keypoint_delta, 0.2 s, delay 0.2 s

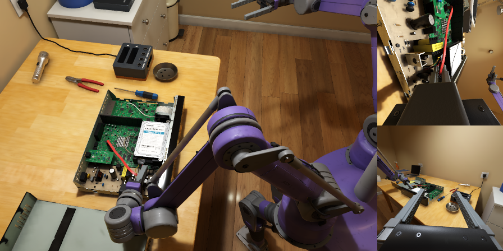R 195 602 958, -89 7 -44, -44 7 90, 80. L -141 840 424, 11 49 87, 8 -87 48, 6. Camera 897, 0 81 59, 100 -1 0

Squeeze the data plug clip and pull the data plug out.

R500500500 L499496496499507496501497500
